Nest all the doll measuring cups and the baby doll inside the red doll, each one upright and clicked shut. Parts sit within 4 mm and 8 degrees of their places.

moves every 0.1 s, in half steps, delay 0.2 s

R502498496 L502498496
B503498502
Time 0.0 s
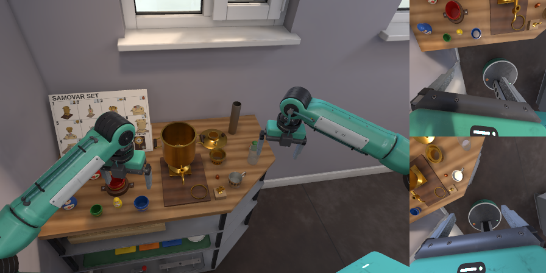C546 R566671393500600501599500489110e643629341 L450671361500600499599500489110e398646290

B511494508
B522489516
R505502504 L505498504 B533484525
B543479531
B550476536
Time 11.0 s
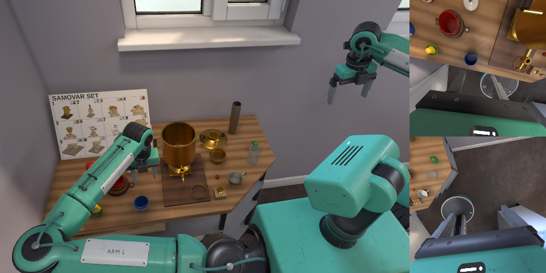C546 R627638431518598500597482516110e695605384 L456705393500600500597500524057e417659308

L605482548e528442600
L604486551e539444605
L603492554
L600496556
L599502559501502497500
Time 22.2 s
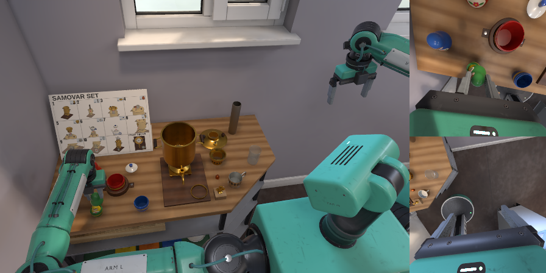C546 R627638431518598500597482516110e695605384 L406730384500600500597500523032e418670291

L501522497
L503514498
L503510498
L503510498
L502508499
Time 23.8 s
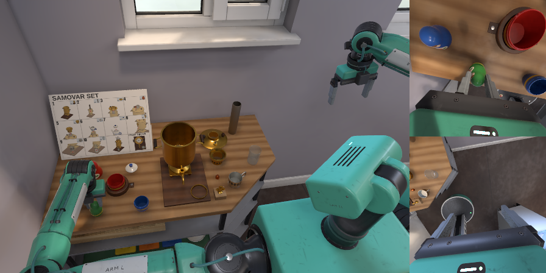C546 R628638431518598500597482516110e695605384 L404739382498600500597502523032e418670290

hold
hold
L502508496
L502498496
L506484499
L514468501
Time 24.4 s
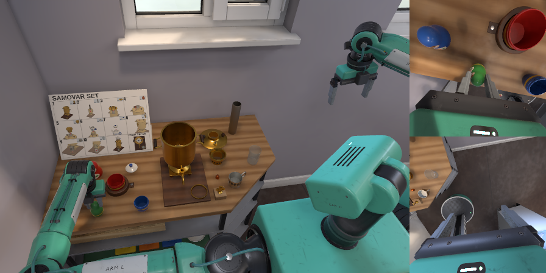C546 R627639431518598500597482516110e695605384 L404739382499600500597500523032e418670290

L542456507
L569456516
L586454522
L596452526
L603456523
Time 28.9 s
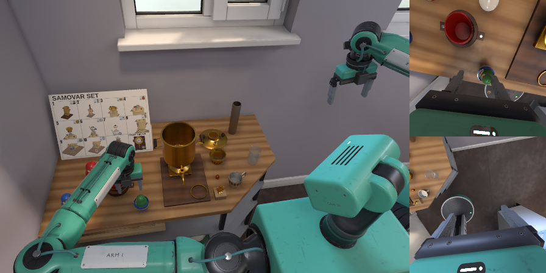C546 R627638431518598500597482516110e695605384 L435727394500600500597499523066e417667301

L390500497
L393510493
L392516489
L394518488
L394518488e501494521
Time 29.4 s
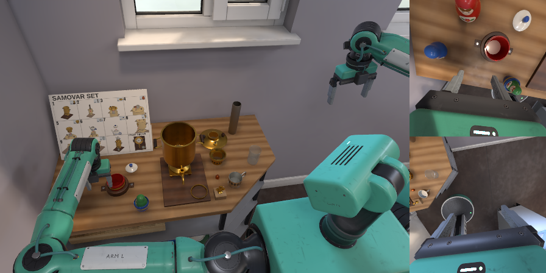C546 R627638431518598500597482516110e695605384 L406726394501600500597499523066e417667301

L398518490e502490527
L415512491
L436508492
L467502497499500503500
L487498498
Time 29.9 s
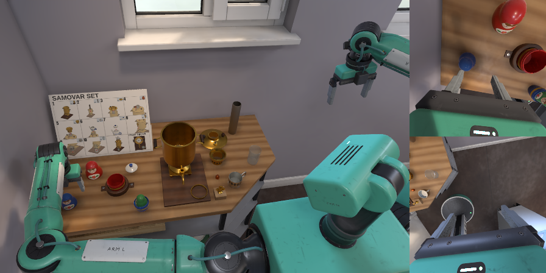C546 R627638431518598500597482516110e695605384 L380730392501600500597499523066e417666305

hold
hold
hold
hold
L486512499
L471528499
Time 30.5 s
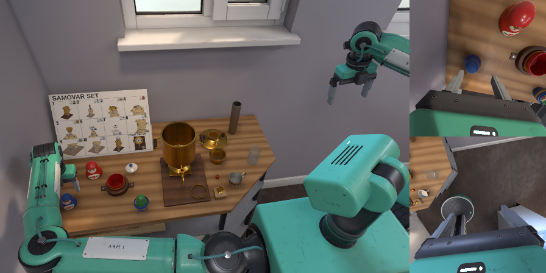C546 R627638431518598500597482516110e695605384 L377731392500600500597500523066e417666307

L476546499
L490554499
L499548498
L501534497
L503514498
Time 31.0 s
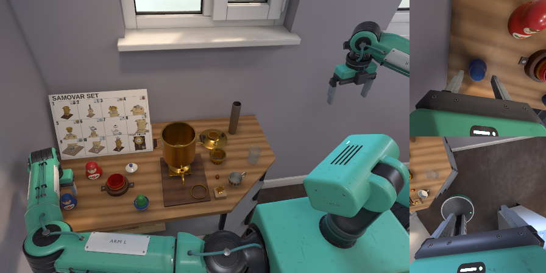C546 R627638431518598500597482516110e695605384 L373740392500600500597500523066e417667311

L503502498
hold
hold
L502498499500500500460
L502498499500500500460
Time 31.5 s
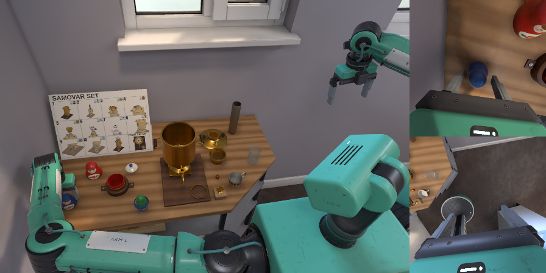C546 R627638431518598500597482516110e695605384 L373745392500600500597500523066e417668312

L502496499500500500460
L503496498500500500490
L504488500500500500490
L509476499500500500490
L526468500
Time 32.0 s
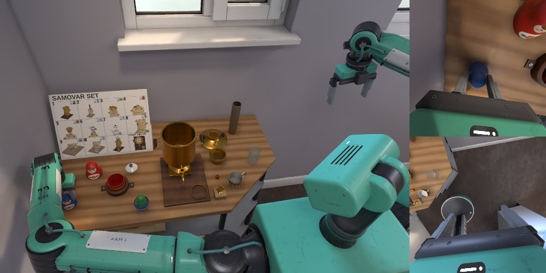C546 R627638431518598500597482516110e695605384 L373745392500600500597500523041e417668312

L551468499
L575468501
L594468501
L603464503
L605464503502500499500
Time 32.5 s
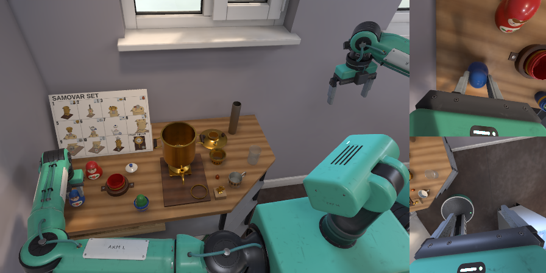C546 R627638431518598500597482516110e695605384 L384738392500600500597500523041e417668306

L603464500
L605466499
L605466499
L604466502
L606466501
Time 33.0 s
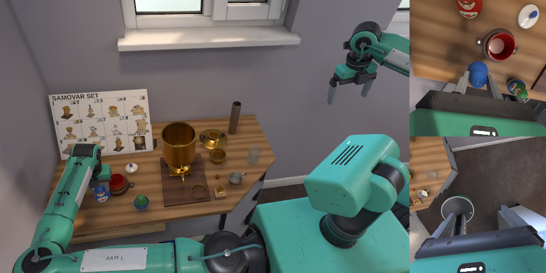C546 R627638431518598500597482516110e695605384 L411730393500600500597500523041e417668299

L605466499
Re498500501 L593470499e499486517
L574476499
L547482500
L523494500
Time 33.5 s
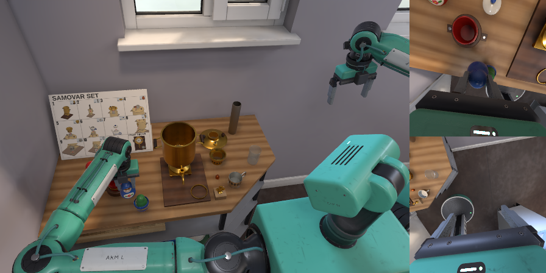C546 R627638431518598500597482516110e695605384 L436722393499600500597501523041e417667300

L509498499
hold
hold
hold
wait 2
L517504490
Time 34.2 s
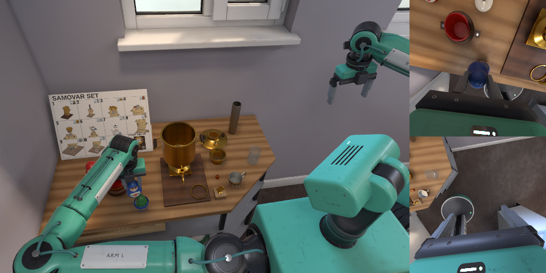C546 R627638431518598500597482516110e695605384 L441721393500600500597500523041e417666302

L531514481
L532530480
L522542486
L512546493
L504542495
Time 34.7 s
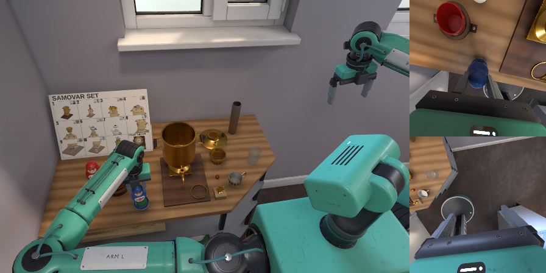C546 R627638431518598500597482516110e695605384 L446725390500600500597500523041e417667301

L503528498502500499500
L502516499
L502508499
L501508497
hold
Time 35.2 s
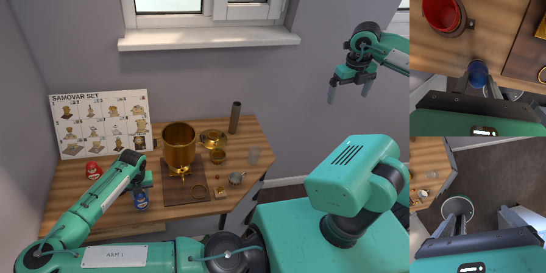C546 R627638431518598500597482516110e695605384 L446734389500600500597500523041e417668301

L502500499
hold
hold
L502506499
L502512499
L502518496
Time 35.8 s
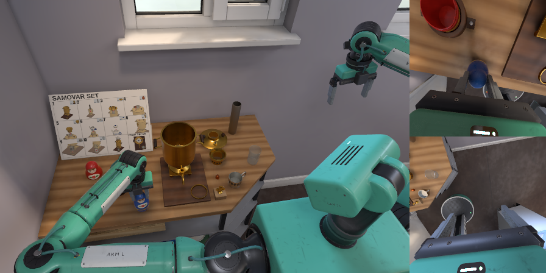C546 R627638431518598500597482516110e695605384 L446735389500600500597500523041e417668301

L501524497
L501524497
hold
hold
L501510497
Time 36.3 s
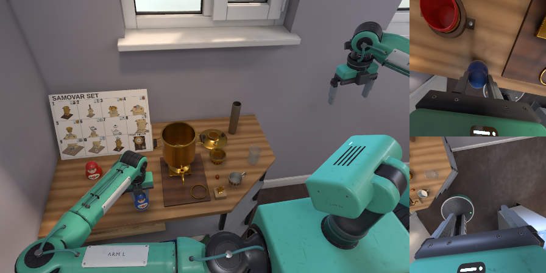C546 R628638431518598500597482516110e695605384 L447735390499600501597500523041e417668301

L501498497
L499484498
L494468501
L481456514
L466454528
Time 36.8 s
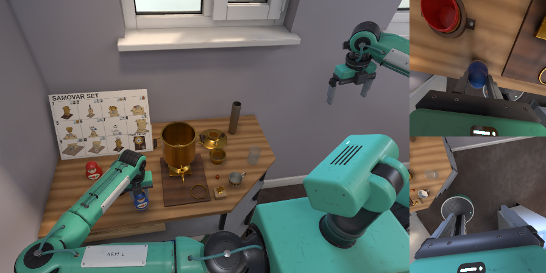C546 R627639431518598500597482516110e695605384 L446734390500600500597500523041e417668301

L452450541
L441444550e502478541
L436448553
L433454555499500503500
L431472559
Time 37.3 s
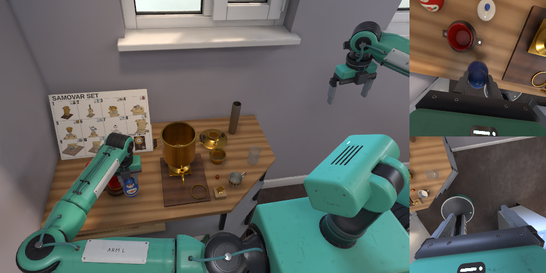C546 R627638431518598500597482516110e695605384 L434721400501600500597499523041e417665306

L432486558
L444496546
L457498533
L477498516
L494498506
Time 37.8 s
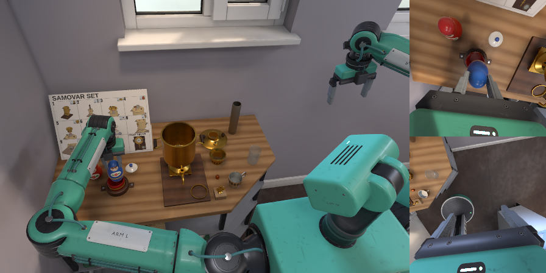C546 R627638431518598500597482516110e695605384 L418717414501600500597499523041e418661319

hold
L502496499
hold
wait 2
L504516491
L505538485e499506494
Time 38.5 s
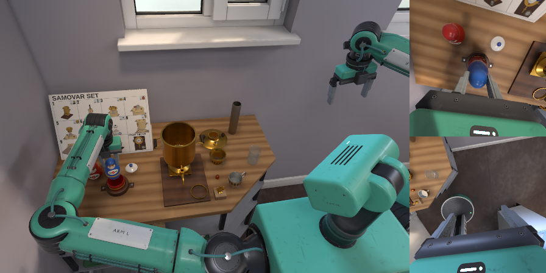C546 R627638431518598500597482516110e695605384 L416717415500600500597500523041e418661321

L506558487e499508498
L504564495e500508504
L503554498
L503538498
L503522498
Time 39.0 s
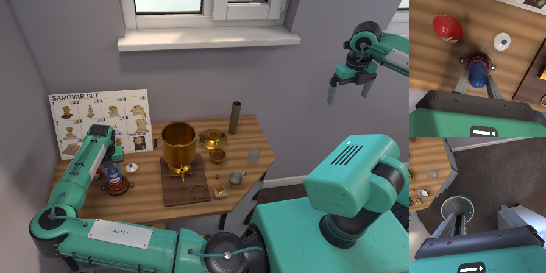C546 R627638431518598500597482516110e695605384 L416730413500600500597500523041e418663320

L502514496
L501506497
hold
hold
hold
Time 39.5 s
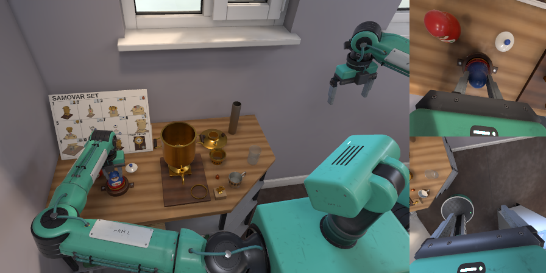C546 R627638431518598500597482516110e695605384 L416734413500600501597500523041e418664320

L502502499500500500534
L502498499
hold
L501490497
L501472497
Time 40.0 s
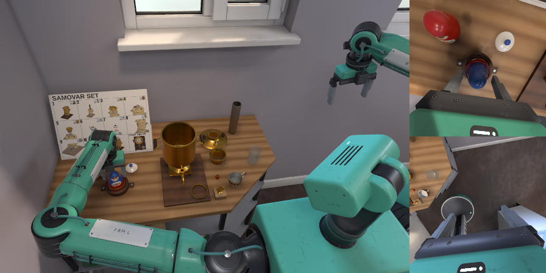C546 R627638431518598500597482516110e695605384 L416734414500600500597500523075e418664321

L500456500
L493452504
L480462513
L456476527
L434488538
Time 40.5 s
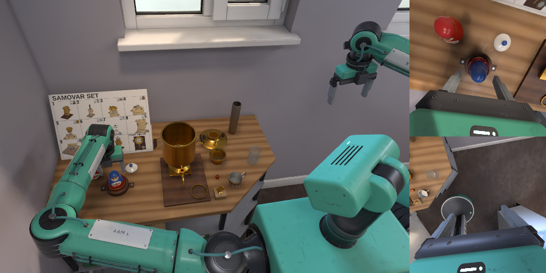C546 R627638431518598500597482516110e695605384 L415727414500600500597500523075e418663320

L419502545498498501500e515492566
L419510545e518492576
L434510538e517502567
L453510527e515508552
L475506513
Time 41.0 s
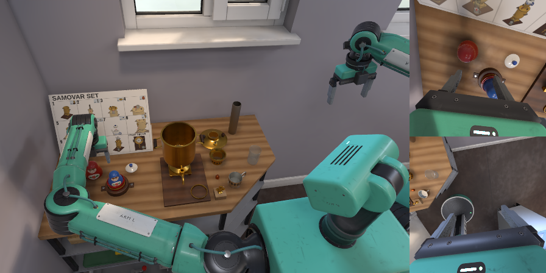C546 R627638431518598500597482516110e695605384 L397726425501600500597499524075e421661333

L490500504
hold
hold
hold
L487504506
L473514514
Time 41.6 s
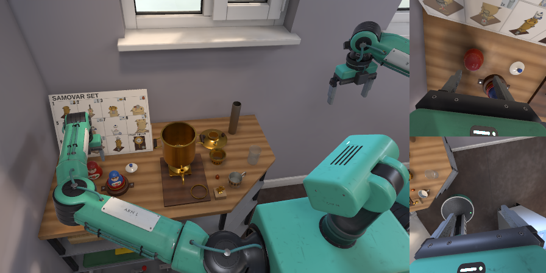C546 R627638431518598500597482516110e695605384 L392727428500600500597500524075e423662340

L473530514
L483540510
L492548502
L499546498
L502538496
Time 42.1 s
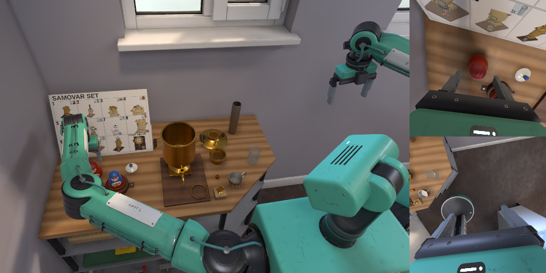C546 R627638431518598500597482516110e695605384 L387734431500600500597500524075e425665346

L502526499
L502512499
hold
L503496498
hold
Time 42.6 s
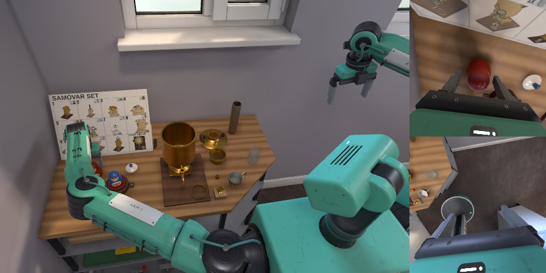C546 R627638431518598500597482516110e695605384 L386743431500600500597500524075e425670347

L503496498500500500460
L502496499500500500460
L502496499500500500460
L502498499500500500490
L503494498500500500490
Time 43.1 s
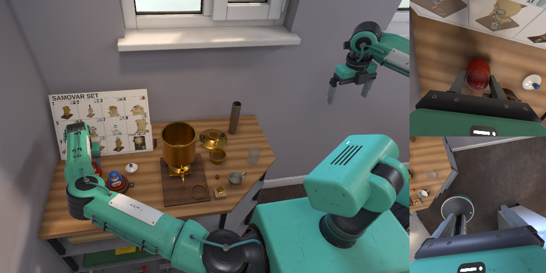C546 R627638431518598500597482516110e695605384 L386743431500600500597500524051e425670347

L506480499500500500490
Re496500505 L510462496e497478495
L524442493
L539430488
L550422486
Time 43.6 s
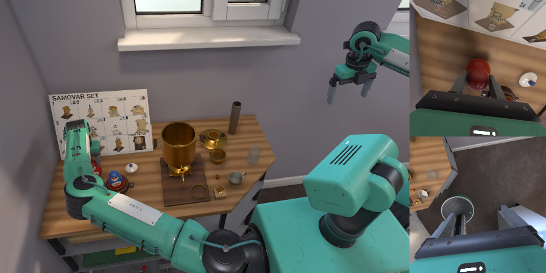C546 R627638431518598500597482516110e695605384 L387738431500600500597500524051e425668347

L555418483
L562422478500502500500
L566428474e491474459
L569444467500500500500
L569462463
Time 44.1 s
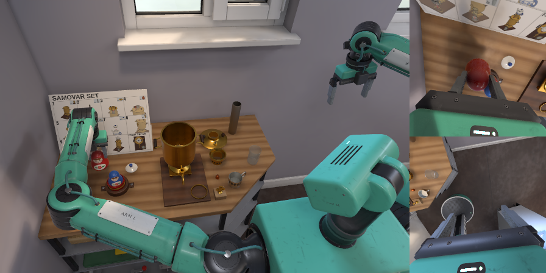C546 R627638431518598500597482516110e695605384 L401719426500600500597500523051e422660336

L560482463
L545494470
L525502480
L511500491
hold
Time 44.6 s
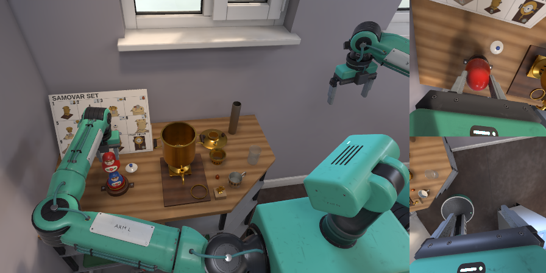C546 R627638431518598500597482516110e695605384 L415713418499600500597501523051e419659325

hold
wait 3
L507508484
L511522472
L509540473
L506554482
